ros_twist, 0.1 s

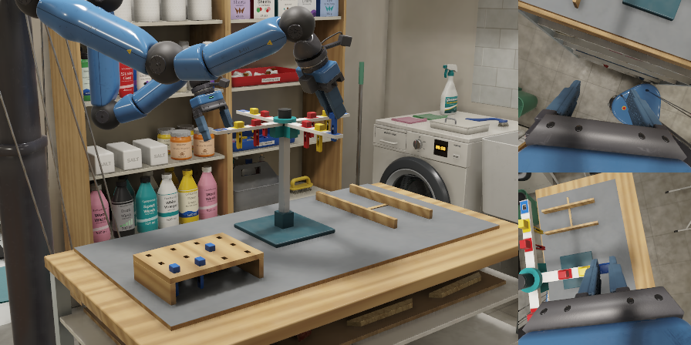R 788 -260 351, 36 34 -87, 68 -73 0, 19. L 422 196 197, 36 -16 -92, -60 -80 -9, 84. Base. Camera 843 -1802 612, -14 96 -26, 99 15 0

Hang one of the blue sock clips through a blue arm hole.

right_twist: {linear: {x: 0.008, y: 0.009, z: -0.098}, angular: {x: 0.00, y: 0.00, z: 0.00}}
right_gripper: {position: 0.009}
left_twist: {linear: {x: 0.000, y: 0.000, z: 0.000}, angular: {x: 0.00, y: 0.00, z: 0.00}}
left_gripper: {position: 0.084}
cmd_vel: {linear: {x: 0.000, y: 0.000}, angular: {z: 0.00}}
